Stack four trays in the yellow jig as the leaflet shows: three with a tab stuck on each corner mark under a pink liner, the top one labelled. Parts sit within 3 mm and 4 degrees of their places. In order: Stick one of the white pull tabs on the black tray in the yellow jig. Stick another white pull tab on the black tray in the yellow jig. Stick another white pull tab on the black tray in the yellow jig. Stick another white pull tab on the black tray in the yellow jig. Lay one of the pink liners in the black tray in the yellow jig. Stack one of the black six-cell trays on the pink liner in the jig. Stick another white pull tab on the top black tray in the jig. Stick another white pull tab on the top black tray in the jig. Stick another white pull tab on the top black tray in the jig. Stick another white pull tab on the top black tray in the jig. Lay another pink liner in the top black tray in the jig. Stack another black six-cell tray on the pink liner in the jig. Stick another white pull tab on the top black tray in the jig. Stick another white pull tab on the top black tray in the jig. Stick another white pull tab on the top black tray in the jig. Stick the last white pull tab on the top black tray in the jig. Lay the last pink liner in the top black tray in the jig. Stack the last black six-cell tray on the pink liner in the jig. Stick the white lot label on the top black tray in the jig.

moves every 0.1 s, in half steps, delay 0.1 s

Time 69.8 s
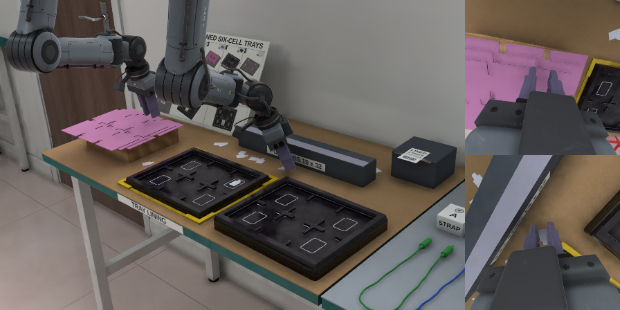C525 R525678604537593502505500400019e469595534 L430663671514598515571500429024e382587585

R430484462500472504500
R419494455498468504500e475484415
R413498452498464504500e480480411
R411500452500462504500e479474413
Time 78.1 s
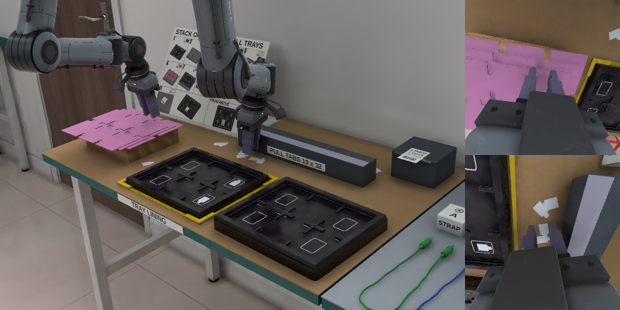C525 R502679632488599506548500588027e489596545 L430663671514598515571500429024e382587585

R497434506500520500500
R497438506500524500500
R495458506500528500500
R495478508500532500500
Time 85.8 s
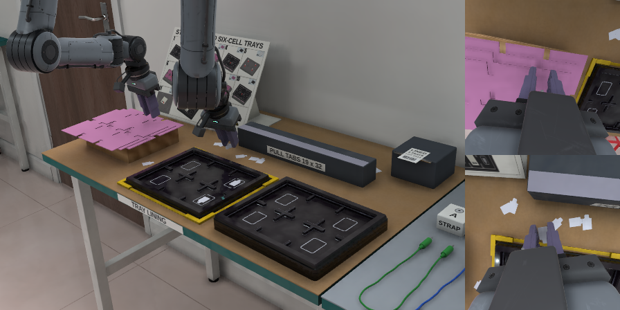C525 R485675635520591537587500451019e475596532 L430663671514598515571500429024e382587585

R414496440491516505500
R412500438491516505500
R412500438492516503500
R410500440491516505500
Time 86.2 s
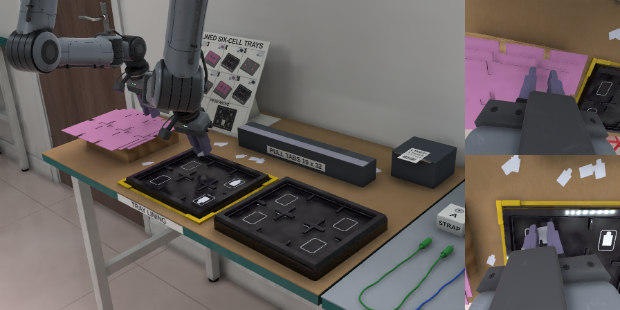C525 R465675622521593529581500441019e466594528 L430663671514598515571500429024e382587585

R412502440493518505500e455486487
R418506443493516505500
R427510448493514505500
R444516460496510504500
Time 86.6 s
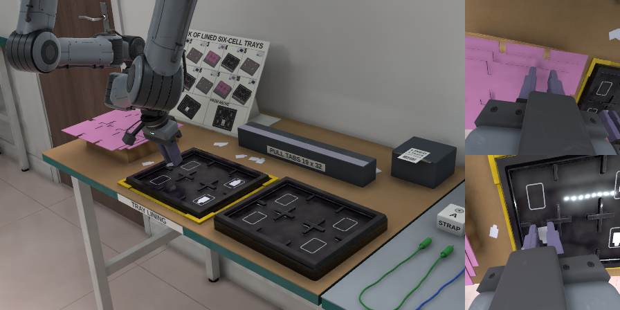C525 R447676610520596522573500432019e456590525 L430663671514598515571500429024e382587585

R463516474498508502500
R483512488498504502500
R494504497
hold
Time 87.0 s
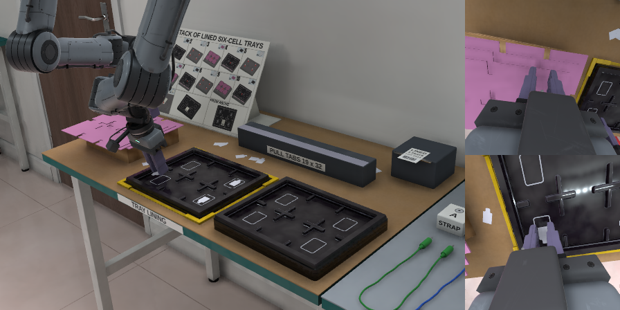C525 R442678606520596520570500429019e452589525 L430663671514598515571500429024e382587585

hold
R502512502500500500507
R506524505e515508512
R506524505e523510513
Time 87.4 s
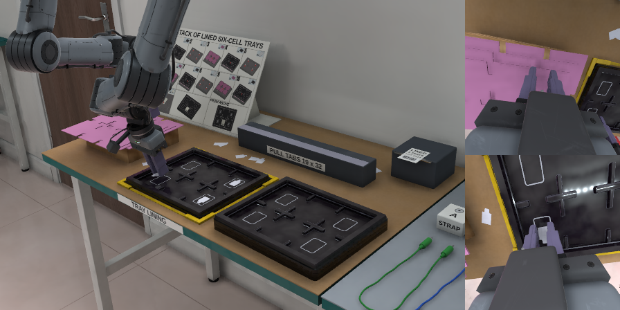C525 R442681607520596520570500429019e454590526 L430663671514598515571500430024e382587585

R502518500e517508508
R500510498
R498506500500500500510
R500502500500500500506
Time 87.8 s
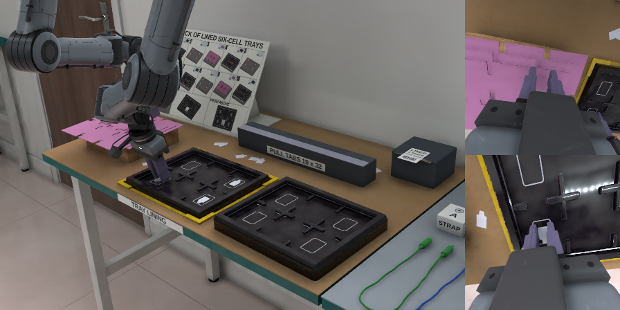C525 R442684607520596520570500429019e456590527 L430663671514598515571500429024e382587585

hold
hold
R500500500
hold
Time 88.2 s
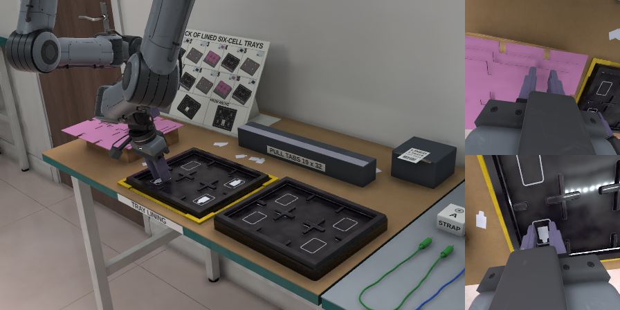C525 R442684607520596520570500429025e456590527 L430663671514598515571500429024e382587585

R500500500498500502500
R494496495489500511500
R491492491482500518500
R495494493486500515500
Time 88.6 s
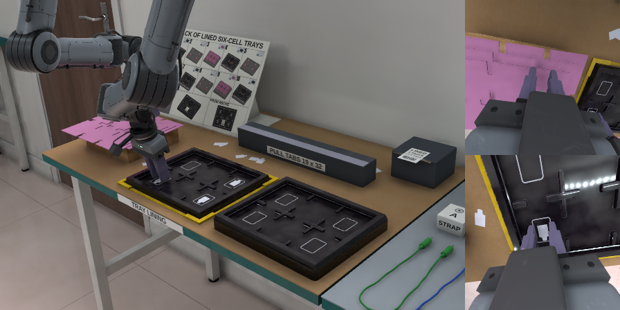C525 R441683606512598512570500429025e455590527 L430663671514598515571500429024e382587585

hold
hold
R498500500500500500488
hold
hold
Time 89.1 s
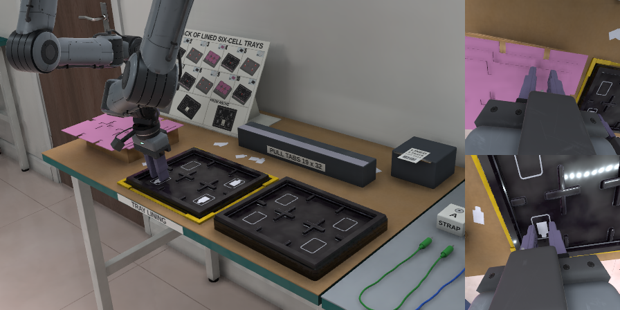C525 R441683605510599510571500429025e455590527 L430663671514598515571500430024e382587585

hold
hold
hold
R500502502498500502500
R500506502489500511500e513506513
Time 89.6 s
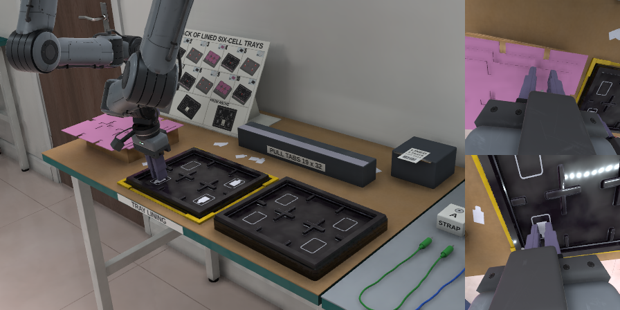C525 R441683605510599510571500429013e455590528 L430663671514598515571500429024e382587585

R500510500480500518500e520508520
R504514500484500514500e514506516
R500514500e507504507
R498510498e504502500
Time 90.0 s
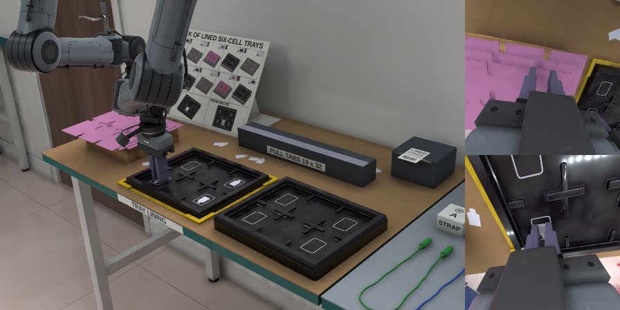C525 R441685606500600500570500429013e459592531 L431663671514598515571500429024e382587585

hold
hold
hold
Re510504499
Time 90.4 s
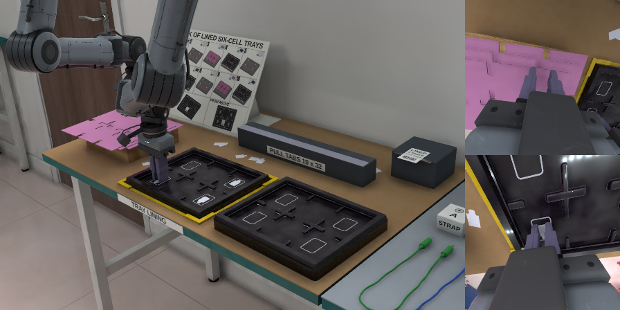C525 R441685606500600500570500429013e459592531 L431663671514598515571500429024e382587585

Re522506498
R500508498500500500515e525506497
R500494498e519506494
R506478501500502500500
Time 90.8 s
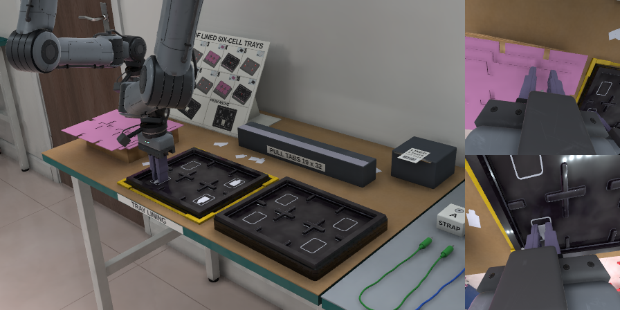C525 R441684606500600500570500429013e464593530 L430663671514598515571500429024e382587585

R523466513502508498500
R544468523502514498500
R563478533502522496500
R576490541503526494500
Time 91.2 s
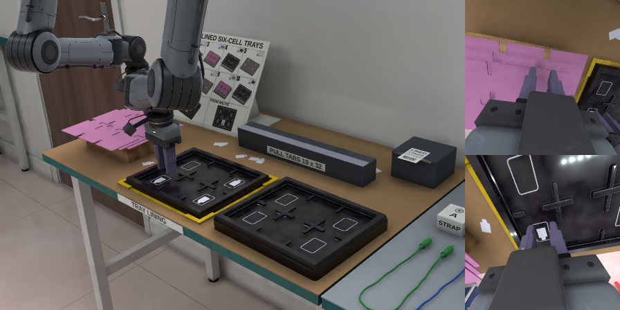C525 R450678610502600501562500422028e468594531 L430663671514598515571500429024e382587585

R583496548505530494500
R589498550505532494500
R591498550503532494500
R591498550503532494500
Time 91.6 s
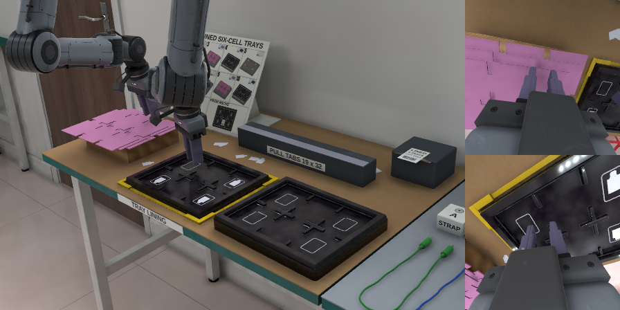C525 R470677620506600503542500409028e470595538 L430663671514598515571500430024e382587585

R591500550503532494500
R589500548503530494500
R585502548503528494500e535498546
R578506543501528494500e548498540
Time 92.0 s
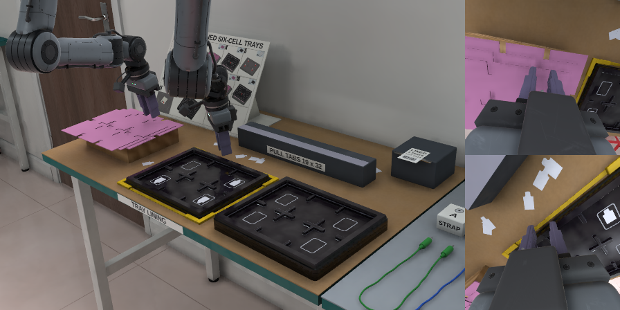C525 R489677631511599503520500402028e475594549 L430663671514598515571500430024e382587585

R563510531501522494500e541498533
R542512523500514496500e525498525
R519510510e511498513
R506502505502502500500e502500502
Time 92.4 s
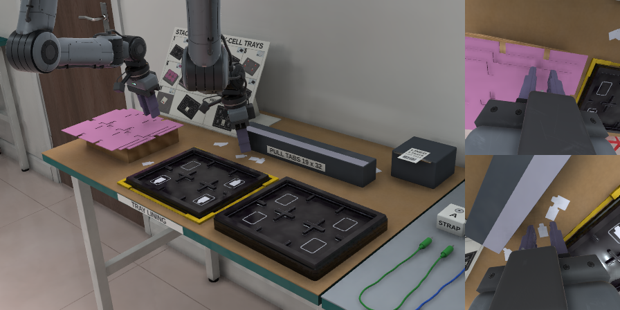C525 R499680636514599501508500400028e481594555 L430663671514598515571500429024e382587585

hold
R498500498500500500500
R498504498
R498518500500496500500e504500502
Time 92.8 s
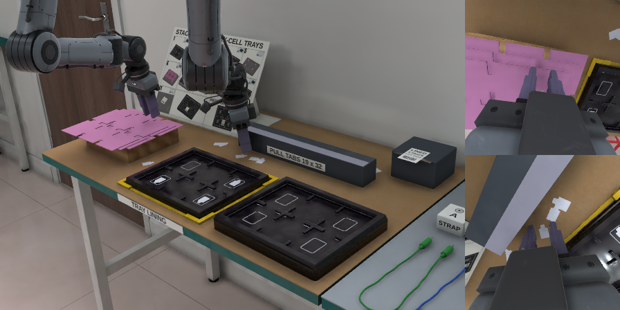C525 R499680636514599501507500400028e481594554 L430663671514598515571500429024e382587585

R496530502500492500500e508498505
R498526500e506498505
R500514500500498500500
R500506500
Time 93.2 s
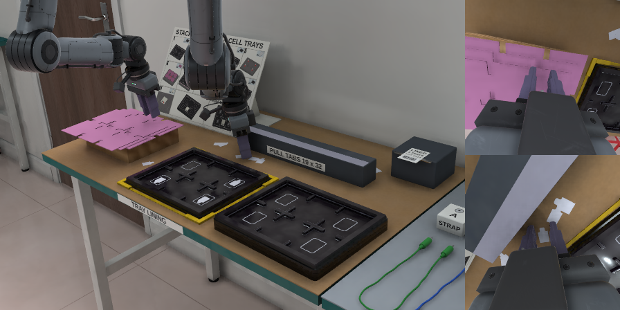C525 R499685636514599501511500401027e482593555 L430663671514598515571500430024e382587585

hold
R500504500500500500497
hold
hold
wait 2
